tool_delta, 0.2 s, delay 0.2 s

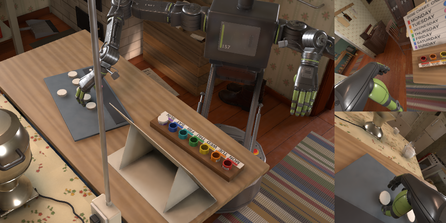R -279 1216 1409, 0 100 2, -89 1 -46, 51, tips 15 14 125, 23 80 126, 6 80 125, -10 40 66, -21 39 60. L 493 977 1163, 0 100 0, 26 0 96, 96, tips 15 12 123, 21 -106 124, 4 -106 125, -13 -107 122, -28 -104 102. Base. Camera 1262, 3 67 74, 100 -4 0

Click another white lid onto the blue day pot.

R502501523500500500500t500499500i500500500m500500500r500500500l500500500 L500500500 B500500500
